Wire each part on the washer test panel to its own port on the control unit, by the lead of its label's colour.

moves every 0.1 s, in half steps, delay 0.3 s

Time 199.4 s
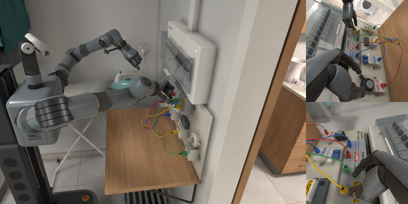C530 R528629477571570511511474596012t517526624i525566625m506544574r487540567e434591383 L483622562549585519442515580017t516477623i526430625m506456575r487459567e375625605

R514522490532500504500
R512522492526500503500
R511522495519500503500
R508522500513498501500
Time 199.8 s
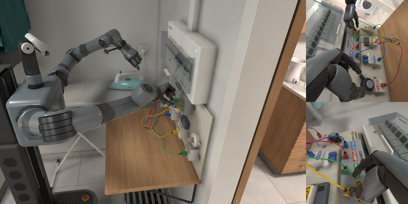C530 R530632477569569522512460591012t517526624i525566625m506544574r487540567e437602377 L483622562549585519442515580017t516477623i526430625m506456575r487459567e375625605

R506522500
R504512501
R500504500
hold
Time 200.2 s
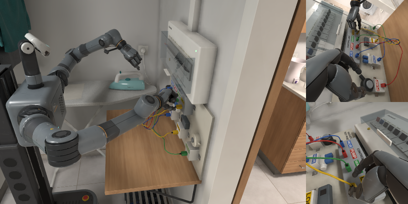C530 R532637476567567532513447584012t517526624i525566625m506544574r487540567e440617373 L483622562549585519442515580017t516477623i526430625m506456575r487459567e375625605

hold
R502498499t500503500i500497500
R502500499501502502500t500505500i500495500
Rt500505500
